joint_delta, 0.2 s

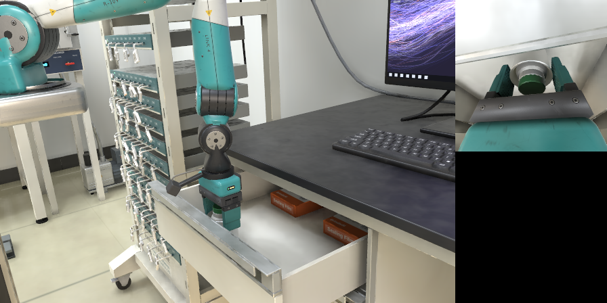R joints 27 70 117 0 -8 -27, 530 -252 680, 0 0 -100, 0 100 0, 67. Torso joints 697. Camera 135 -956 1093, 49 82 -31, 84 -53 -8

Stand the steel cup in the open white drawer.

R500501499500500500512
